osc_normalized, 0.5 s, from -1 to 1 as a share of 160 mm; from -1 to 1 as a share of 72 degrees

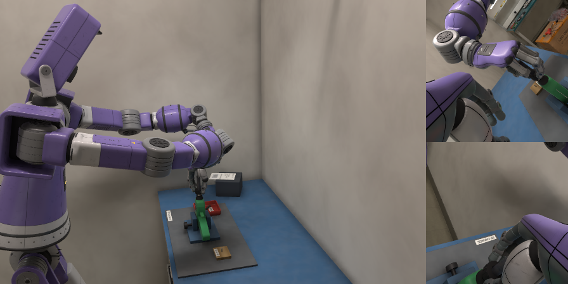R 490 37 176, 0 1 -100, -54 84 0, 23, tips 15 27 125, 24 65 125, 6 65 125, -10 40 65. L 588 154 235, 28 -32 -91, 18 94 -28, 23, tips 15 -28 124, 23 -66 126, 7 -66 125, -10 -40 66. Base. Camera 209 -1286 771, 24 93 -29, 96 -26 -4

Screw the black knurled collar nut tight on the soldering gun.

[0.003, 0.000, -0.005, -0.002, 0.001, -0.671, 0.90, 0.007, 0.052, -0.021, -0.005, -0.033, -0.007, 0.001, -0.035, -0.011, 0.000, 0.000, -0.026, 0.000, 0.000, 0.000, 0.000, 0.000, 0.000, 0.53, 0.000, 0.000, 0.000, 0.000, 0.000, 0.000, 0.000, 0.000, 0.000, 0.000, 0.000, 0.000, 0.000, 0.000, 0.000]
